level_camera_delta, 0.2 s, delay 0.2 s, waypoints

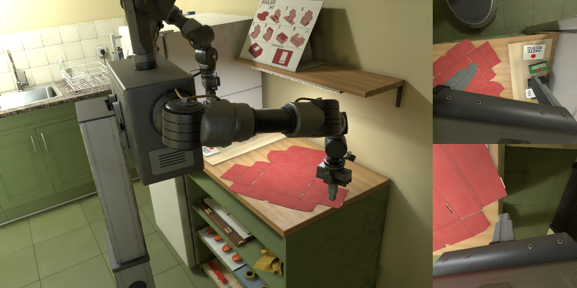R 353 777 1104, 0 100 0, 71 0 -70, 0. L -67 527 1501, 0 100 0, -21 0 98, 110. Base. Camera 843, -4 43 90, 100 8 0

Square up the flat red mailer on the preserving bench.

R500500501500500500500 L500500501 B523501575
